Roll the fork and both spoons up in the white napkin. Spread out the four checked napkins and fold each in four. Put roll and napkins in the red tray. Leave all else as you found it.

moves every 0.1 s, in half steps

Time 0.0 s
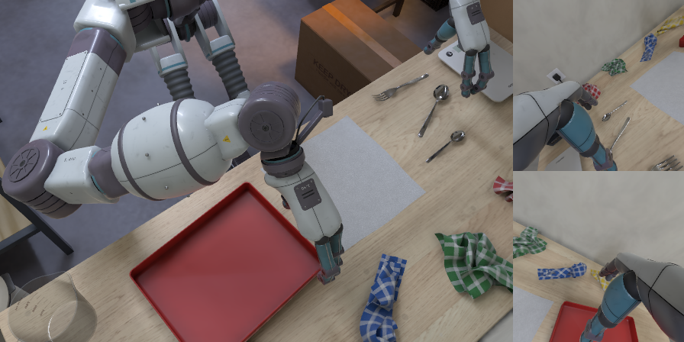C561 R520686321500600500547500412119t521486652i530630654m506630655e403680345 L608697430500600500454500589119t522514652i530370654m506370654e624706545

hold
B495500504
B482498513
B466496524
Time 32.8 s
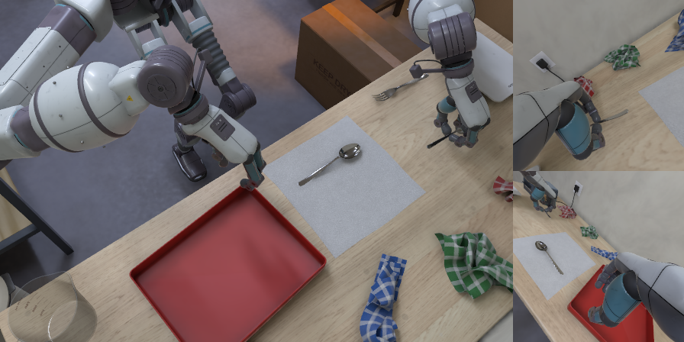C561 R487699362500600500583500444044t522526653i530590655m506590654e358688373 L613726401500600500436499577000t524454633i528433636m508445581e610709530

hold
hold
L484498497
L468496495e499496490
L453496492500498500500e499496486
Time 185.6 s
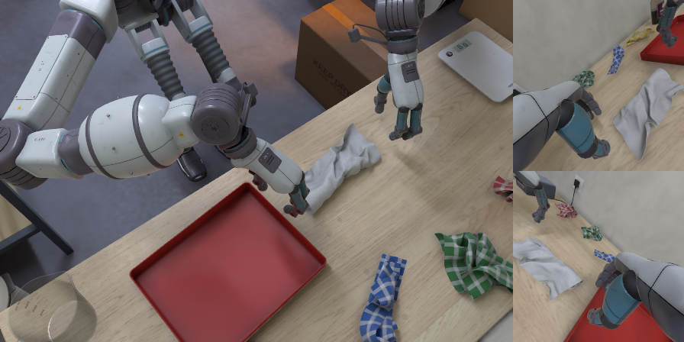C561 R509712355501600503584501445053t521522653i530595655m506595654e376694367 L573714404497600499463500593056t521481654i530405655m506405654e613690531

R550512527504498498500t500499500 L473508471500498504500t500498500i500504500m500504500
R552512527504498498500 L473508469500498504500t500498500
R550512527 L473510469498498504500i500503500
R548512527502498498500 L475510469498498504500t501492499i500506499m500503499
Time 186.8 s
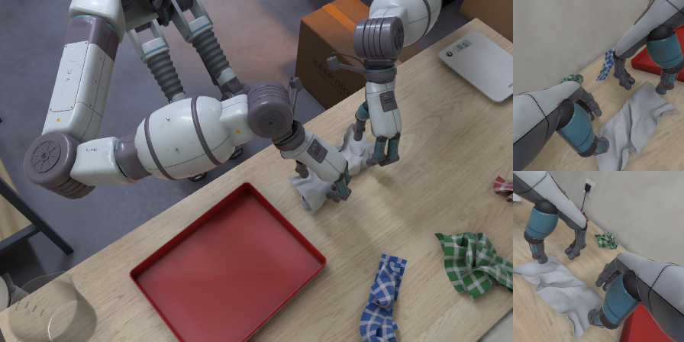C561 R532720367503600508585502447053t521521653i530595655m506595654e399700364 L560720390492600499461498592050t521477653i530407654m506407654e609694514

R512522505502500500500 L493520491
R510522505 L493518493
R508518503 L494516495
R506514503 L496512496
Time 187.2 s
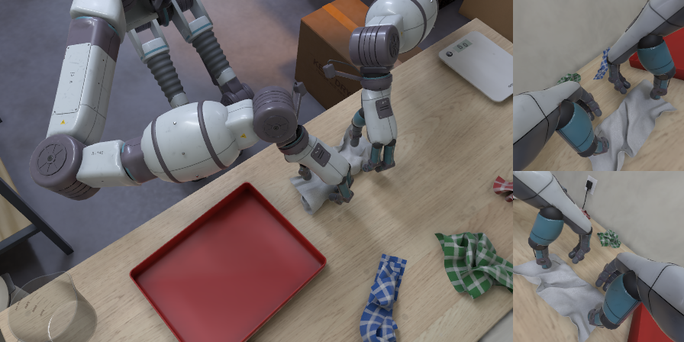C561 R534724367503600509585502447053t521521653i530595655m506595654e400702364 L559724389492600498461498592050t521477653i530407654m506407654e609696513

hold
L500502500
hold
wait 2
R500504498 L500502500
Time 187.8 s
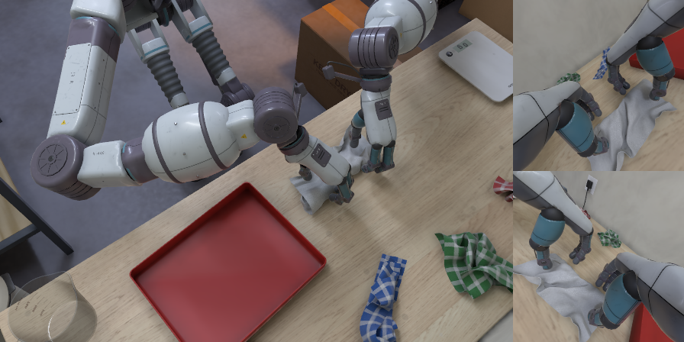C561 R534725368503600509585502447053t521521653i530595655m506595654e400703364 L559725388492600498461498592050t521477653i530407654m506407654e609697513

R500506500 L500506500
R500510500 L500510500
R500510500 L500512500
R500512500 L500512500
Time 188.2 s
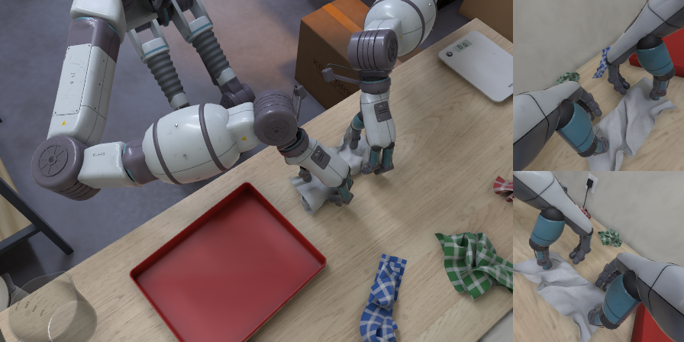C561 R534727368503600509585502447053t521521653i530595655m506595654e400704364 L559727388492600498461498592050t521477653i530407654m506407654e609698513

R500512500 L500512500
R500514500 L500512500
R500512500 L500512500
R500512500 L500512500
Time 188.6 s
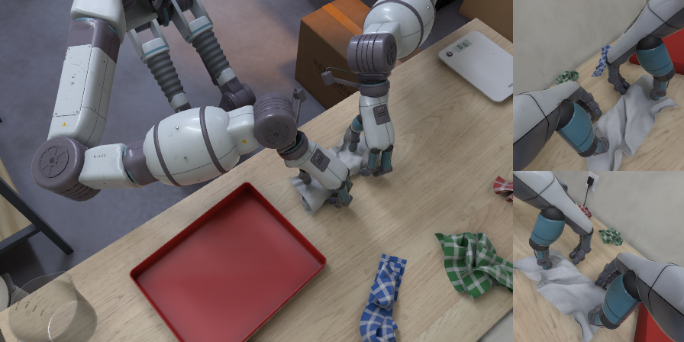C561 R534730368503600509585502447053t521521653i530595655m506595654e400705365 L559730388492600498461498592050t521477653i530407654m506407654e608699513

R500512500e494498499 L500512500
R500512500 L500512500
R500508500 L500508500
L500506500
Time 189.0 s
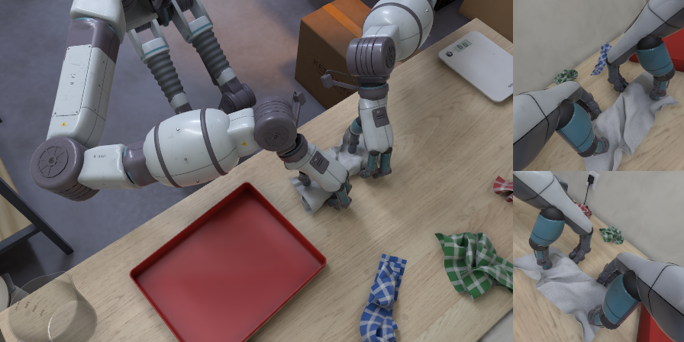C561 R534732368503600509585502447053t521521653i530595655m506595654e399705365 L559732388492600498461498592050t521477653i530407654m506407654e608700514

R500502500
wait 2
Rt500503500i500498500m500498500 Lt500497500i500502500m500502500
Rt500505500i500495500m500495500 Lt500494500i500505500m500505500
hold
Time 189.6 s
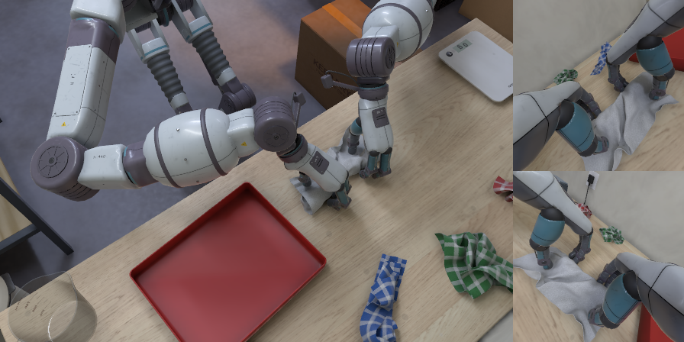C561 R534732368503600509585502447049t521524653i530593655m506593654e399705365 L559732388492600498461498592045t521475653i530409654m506409654e608700514

Rt500504500i500495500m500495500 Lt500495500i500504500m500505500
Rt500504500i500495500m500495500 Lt500496500i500504500m500505500
Ri500495500m500495500 Lt500496500i500504500m500505500
Rt500504500i500495500m500495500 Lt500495500i500504500m500505500
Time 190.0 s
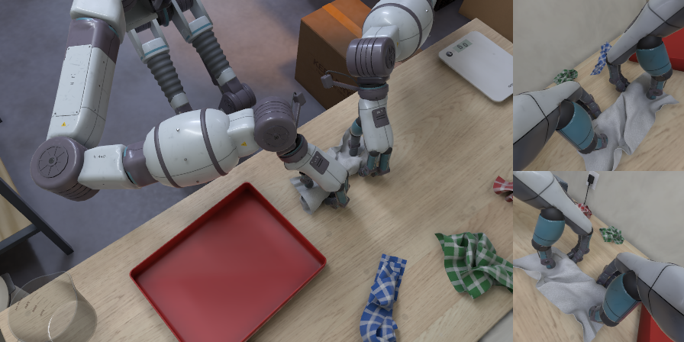C561 R534732368503600509585502447039t521528653i530588655m506587654e399705365 L559732388492600498461498592035t522470654i530414654m506415654e608700514

Rt500504500i500495500m500495500 Lt500495500i500505500m500505500
Rt500504500i500495500m500495500 Lt500495500i500505500m500505500
Rt500504500i500495500m500495500 Lt500495500i500505500m500505500
Rt500504500i500495500m500495500 Lt500495500i500505500m500505500
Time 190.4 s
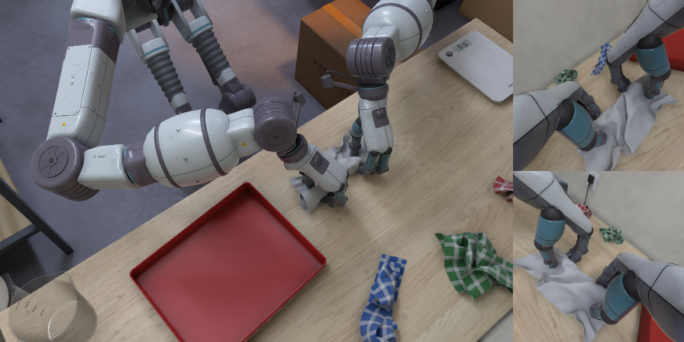C561 R534732368503600509585502447027t521533653i530581655m506580654e399705365 L559732388492600498461498592022t522464654i530420655m506422654e608700514

Rt500504500i500495500m500495500 Lt500495500i500499500m500505500
Rt500504500i500495500m500495500 Lt499494500m500505500
Rt500505500i500494500m500495500 Lt499494499m500505500
Rt500505500i500494500m500495500 Lt500493499m500505500
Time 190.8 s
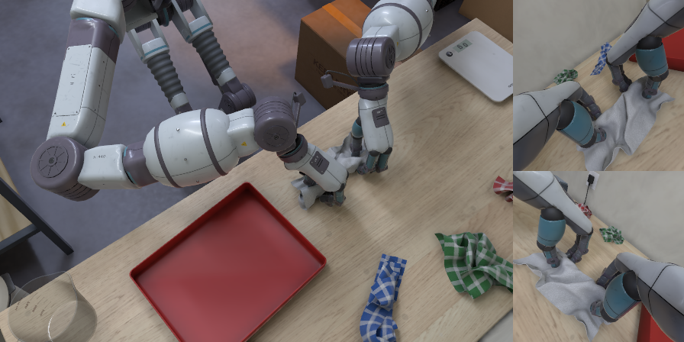C561 R534732368503600509585502447016t522537653i530575655m506574654e399705365 L559732388492600498461498592016t522459654i530419655m506426655e608700514

Rt500505500i500494500m500495500 Lt500493499m500506499
R500502500t500505500i500493500m500495500 Lm500501499
Rt500505500i500498499m500495500 Lt500495498i500503499m500503498
Rt499506500m500495500 Lt501491497i500507499m500505498
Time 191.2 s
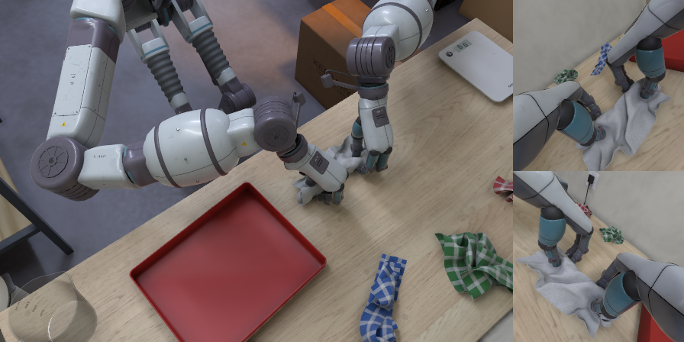C561 R534732368503600508585502447008t522541654i530571656m506568655e399705365 L559732388492600498461498592013t522456654i530419655m506427655e608700514

R500500500t499507500m500495500 Lt501487496i500509498m500507498
Rt499507499m500498500
Rt500506498i500495499m500498499 Lt501490497i500504499m501506498
Rt500511496i500492498m500496498 Lt500495499i500501500m501504499
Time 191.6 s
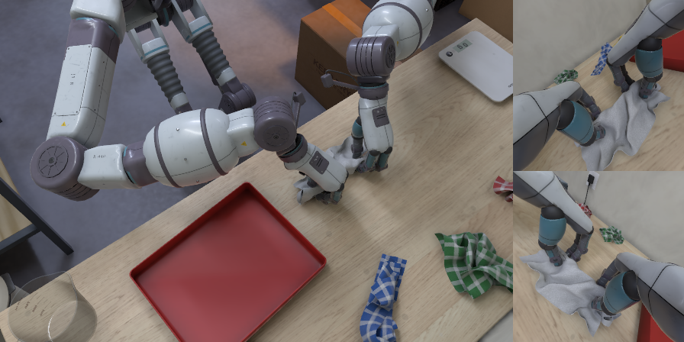C561 R534732368503600508585502447003t522545654i530572655m506565655e399705365 L559731388492600498461499592007t523454653i530424654m505428655e608700514

Rt501514495i500489497m500494497 L500506500500500502500
Rt500514496 L500506502e502496504
R500502500 L500506502t499494498m500505498
R500502502t500512496 L498504502
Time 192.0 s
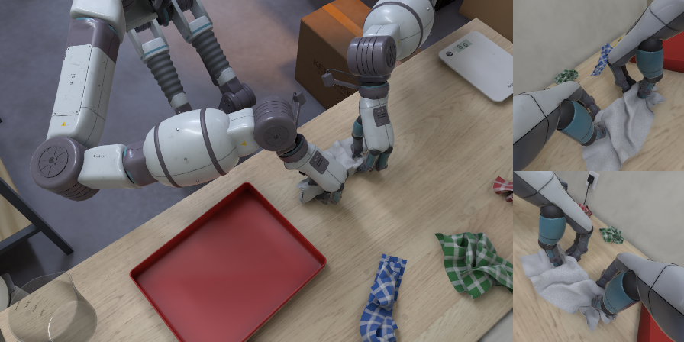C561 R534732368503600508585502447000t523548653i530570655m505564654e399705365 L559731389491600498461498592007t523453653i530423654m506429656e609699514

L498506502
R498502500i499490497 Lt499493498i500503499
R498502502 L500504502i500504499
Lt500492498i500505499
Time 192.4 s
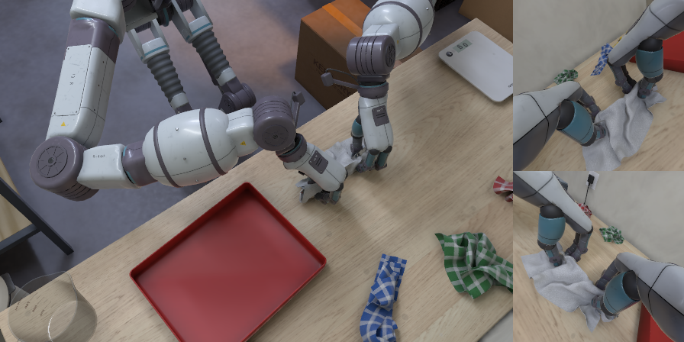C561 R534732368503600508585502447000t523548653i530569655m505563654e399705365 L558731389491600498461498592006t523453653i530423654m505430655e609699515

R500500502t499512496 L500506502t500491498m501505498
Lt499490497i499506499
R498500502 L498510502
Lt499490497i500508498m500507497
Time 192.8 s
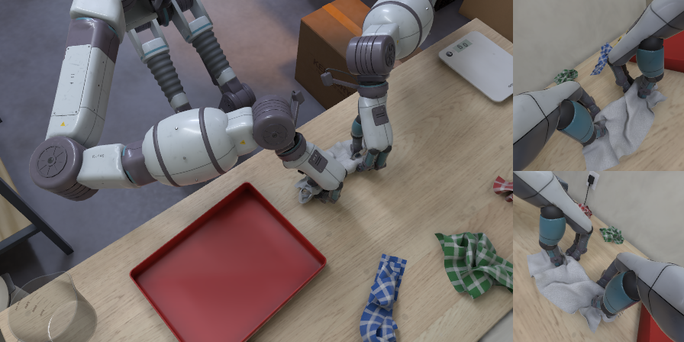C561 R534732368503600508585502447000t523548653i529569655m505563654e398705365 L558732389491600498461498592005t523452653i529423655m506429656e609700515

L500502502t499490497m500507497
R500500500
hold
hold
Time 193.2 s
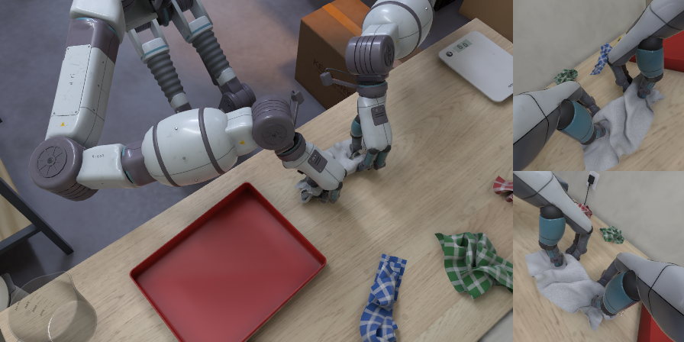C561 R534732369503600508585502447000t524548653i529569655m505563654e398705365 L558732389491600498461498592005t523452653i530423655m506430655e609699515

hold
hold
L500504500t499489496
Li499509497
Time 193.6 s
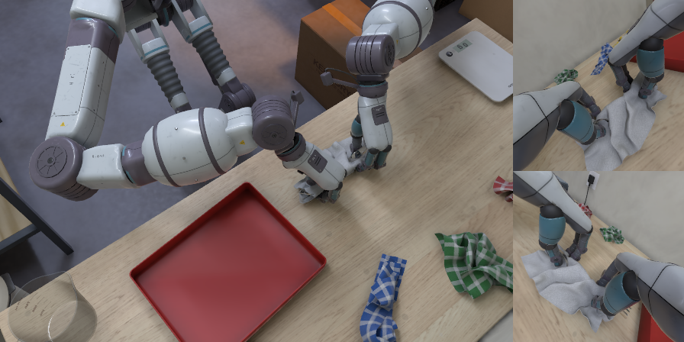C561 R534732368503600508585502447000t523547653i529569655m505563654e398705365 L558732389491600498461499592006t524453653i530422655m506430655e609700515

hold
hold
hold
hold
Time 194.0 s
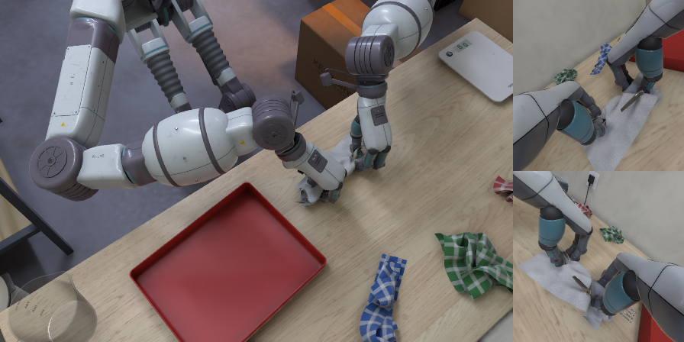C561 R534732369503600509585502447000t525548653i530570655m505562654e398705365 L558732389491600498461498592002t523451652i530423655m506432654e609700515

hold
R498498498 L502500500m500503499
R500496498 L502498500
R500492500t498509497i500493497 L502494500
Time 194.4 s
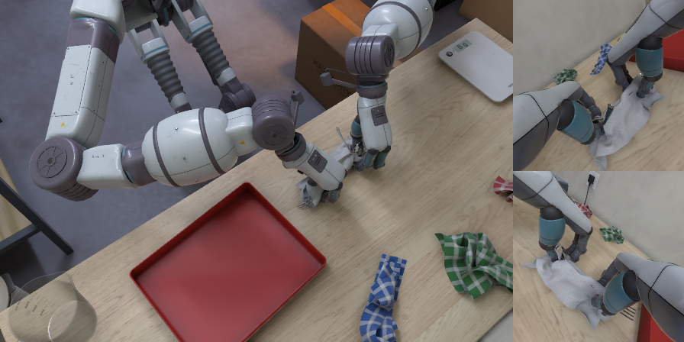C561 R534732368503600509585502447000t524550653i530569655m505562654e398705365 L558732389491600498461498592000t522448651i529426654m506434654e609700515

R500492500t498510497i500492497 L502492500t500494499i500505499
R498490500t498509497 L500490500t500498499i500502499m500502499
R498488500t498505499i500495498m501499500 L500488500t499500500i500501500m500501500
R500488500t498503499 L500488500t500499500
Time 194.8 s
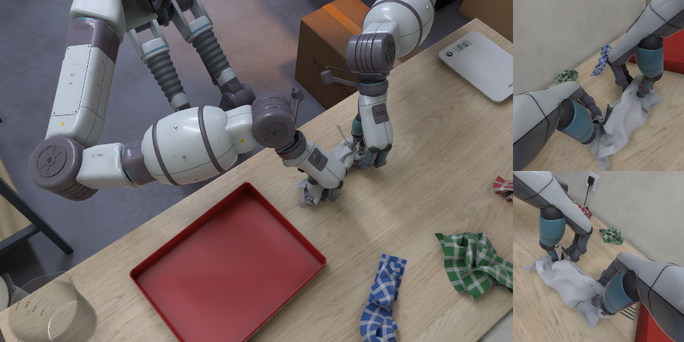C561 R533730368503600509585502447000t524550653i530569655m506562654e399704365 L558730389491600498461498592000t522448652i530425654m506434654e609699515

R500488500 L500488500i500502500
R500486500 L500486500
R500484500 L500484500m500502499
R500484500 L500484500
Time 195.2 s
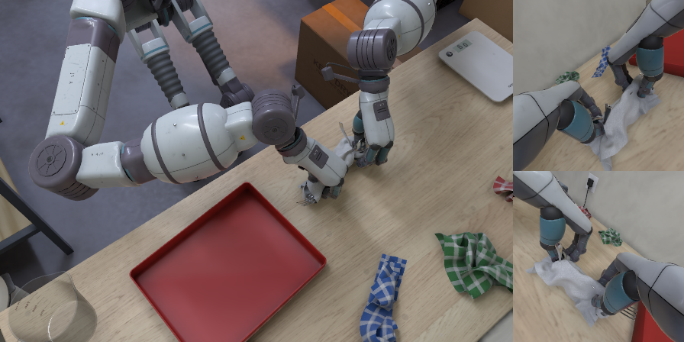C561 R534727368503600509585502447000t524549653i530569655m506562654e399703364 L558727389491600498461498592000t522449652i530425654m506434655e609698514

R498480498t498505499 L498482500i500503499
R498478498t498506498i500494498 L498478498t500497499
R498476498t498507498 L498474498
R498476498t499508497i499493498m500498499 L500474498
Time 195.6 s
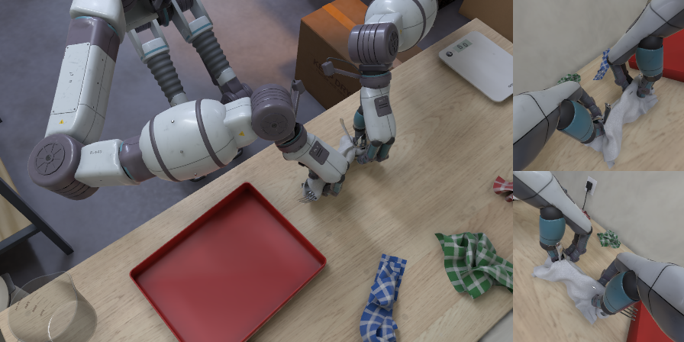C561 R533723368503600509585502447000t524550653i530569655m506562654e400702364 L558723389491600498461498592000t522449652i530426654m505434654e609696513

R498476498t499509497i499492498 L498476498e501482494
R498476498t499510496i499491497m500497498 L498478498
R498476498 L498476498t500496499i500503499
R498478498 L498478498m501502499
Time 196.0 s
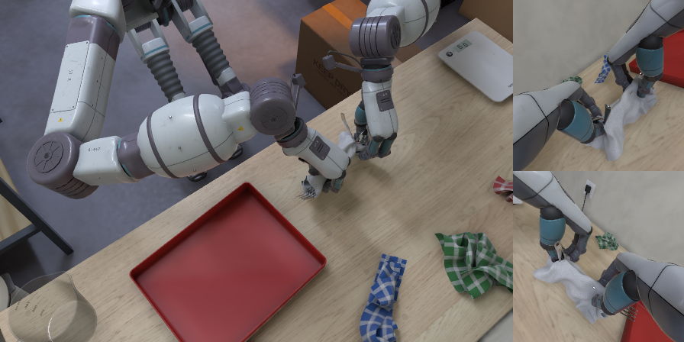C561 R533718368503600509585502447000t524550653i529569655m506562654e400699364 L558718389491600498461498592000t522448652i530426654m505434654e609693512

R498480498 L498480498
R498484498t499511497 L498486498
R498488498 L500488498i500504499
L500492500t500495498m500503499
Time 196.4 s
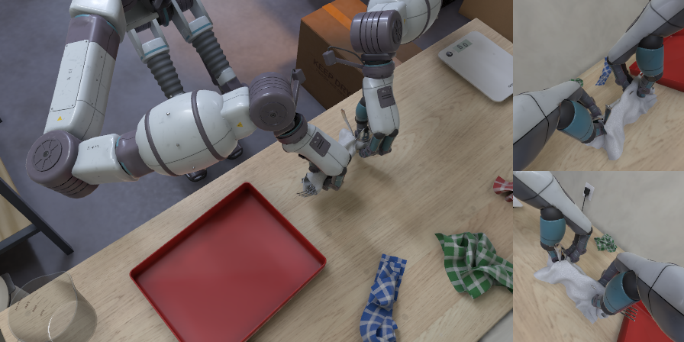C561 R533715367503600509585502447000t524550653i529569655m506562654e401698363 L557714388491600498461498592000t523448652i530426654m506434654e609692510

R500498500
hold
hold
Lt500494498
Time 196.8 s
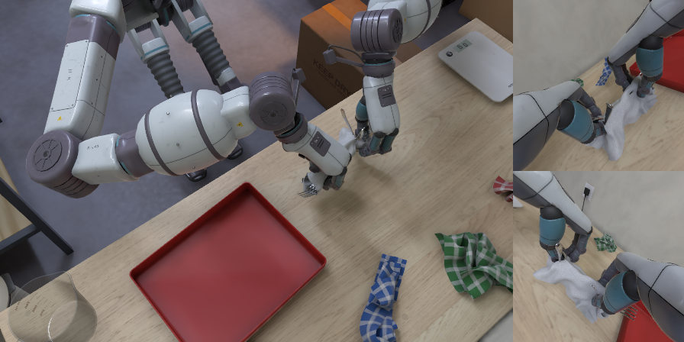C561 R533714367503600509585502447000t524550653i529569655m506562654e401698363 L557714388491600498461498592000t523448652i530426654m506434654e609691510

Li500504499
hold
hold
Lt500493498
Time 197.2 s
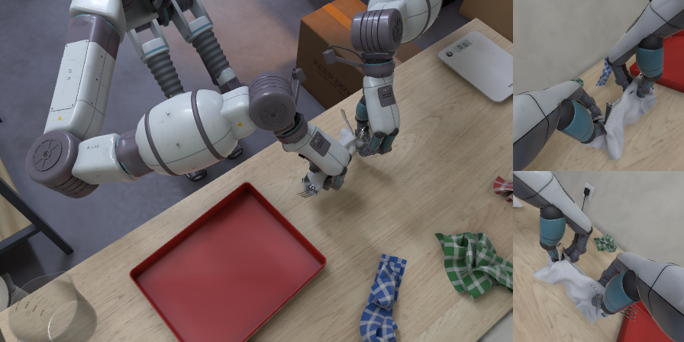C561 R533714367503600509585502447000t524550653i529569655m506562654e401698363 L557714388491600498461498592000t523448652i530427654m506434654e609691510

hold
Li500505499
Li500505498m500504498
Lt500492497
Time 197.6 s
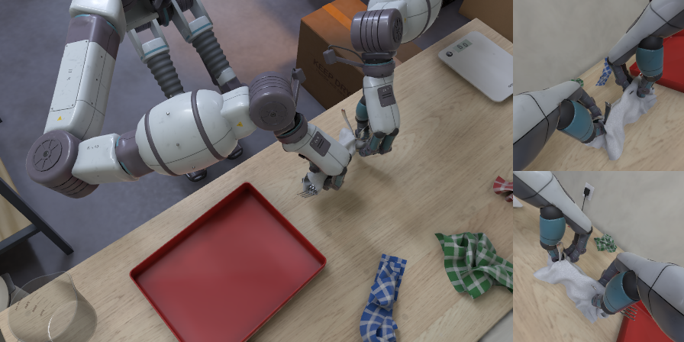C561 R533714367503600509585502447000t524550653i529569655m506562654e401698363 L557714388491600498461498592000t523448652i530427654m506434654e609691510

hold
hold
Li499506498
Lt500492497
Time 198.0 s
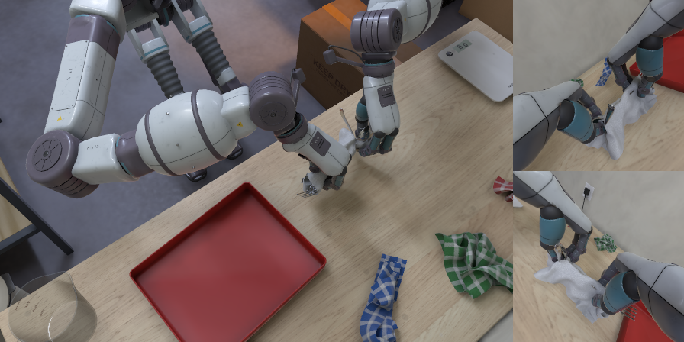C561 R533714367503600509585502447000t524550653i529569655m506562654e401698363 L557714388491600498461498592000t523448652i530427654m506435654e609691510

hold
Lt500491497
hold
hold
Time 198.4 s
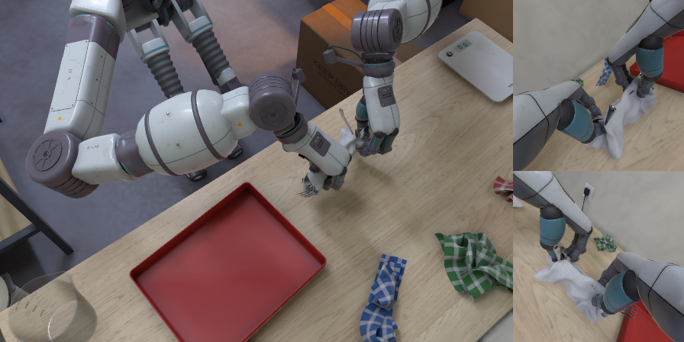C561 R533714367503600509585502447000t524550653i529569655m506562654e401698363 L557714388491600498461498592000t523448652i529427654m506435654e609691510

hold
hold
hold
hold
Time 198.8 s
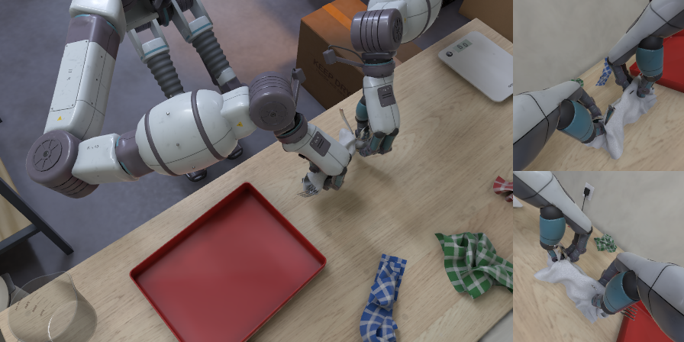C561 R533714367503600509585502447000t524550653i529569655m506562654e401698363 L557714388491600498461498592000t523448652i529427654m506435654e609691510

hold
hold
hold
hold
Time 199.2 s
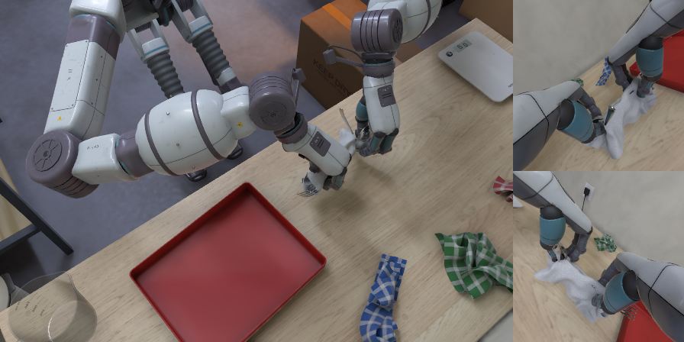C561 R533714367503600509585502447000t524550653i529569655m506562654e401698363 L557714388491600498461498592000t523448652i529427654m506435654e609691510

hold
hold
hold
hold
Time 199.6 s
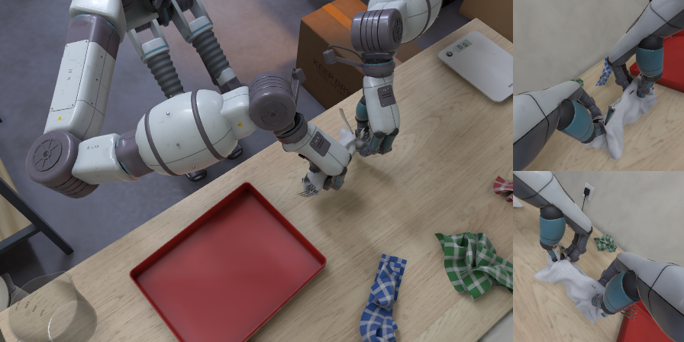C561 R533714367503600509585502447000t524550653i529569655m506562654e401698363 L557714388491600498461498592000t523448652i529427654m506435654e609691510

hold
hold
hold
hold
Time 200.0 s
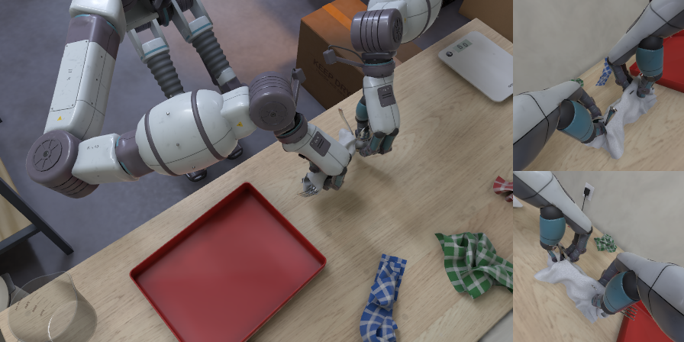C561 R533714367503600509585502447000t524550653i529569655m506562654e401698363 L557714388491600498461498592000t523448652i529427654m506435654e609691510

hold
hold
hold
hold
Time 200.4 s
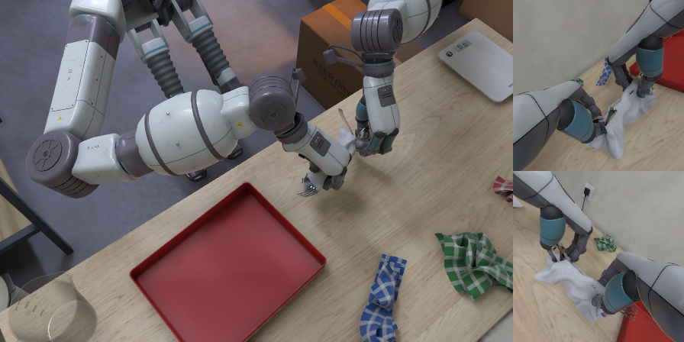C561 R533714367503600509585502447000t524550653i529569655m506562654e401698363 L557714388491600498461498592000t523448652i529427654m506435654e609691510

hold
hold
hold
hold
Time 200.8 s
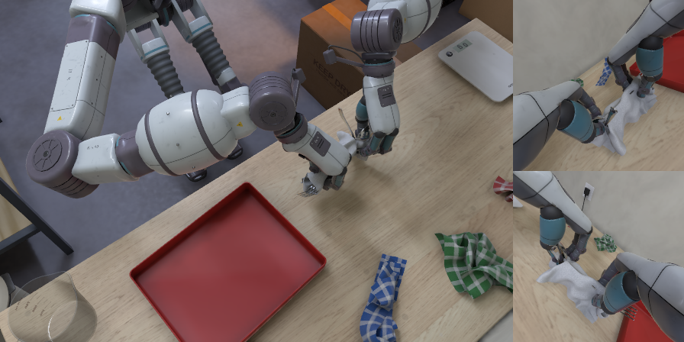C561 R533714367503600509585502447000t524550653i529569655m506562654e401698363 L557714388491600498461498592000t523448652i529427654m506435654e609691510

hold
hold
hold
hold
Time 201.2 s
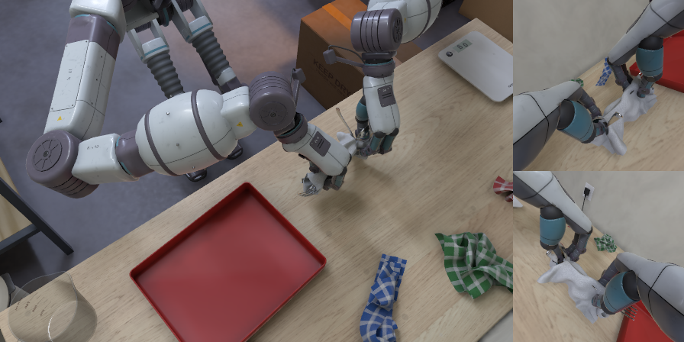C561 R533714367503600509585502447000t524550653i529569655m506562654e401698363 L557714388491600498461498592000t523448652i529427654m506435654e609691510

hold
hold
hold
hold
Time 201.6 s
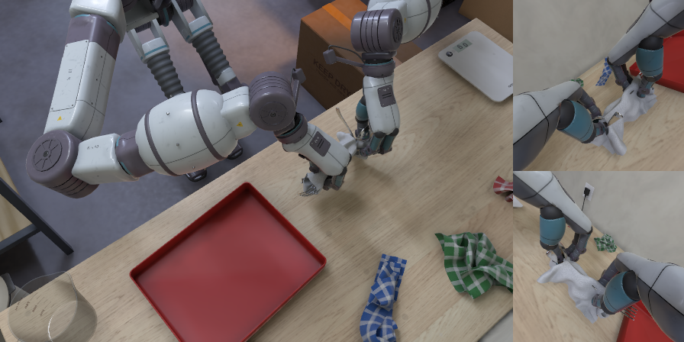C561 R533714367503600509585502447000t524550653i529569655m506562654e401698363 L557714388491600498461498592000t523448652i529427654m506435654e609691510

hold
hold
hold
hold
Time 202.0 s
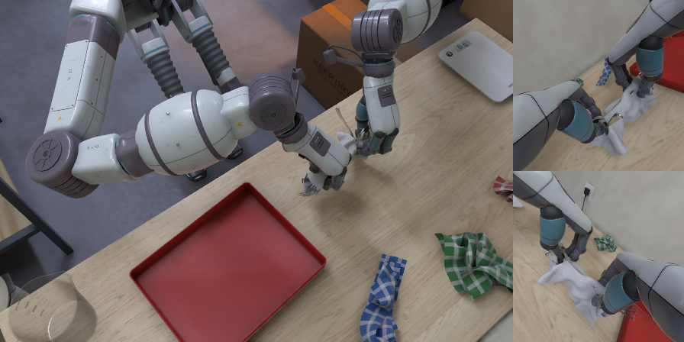C561 R533714367503600509585502447000t524550653i529569655m506562654e401698363 L557714388491600498461498592000t523448652i529427654m506435654e609691510

hold
hold
R500504498 L500504500
R502508498e496498500 L502510498
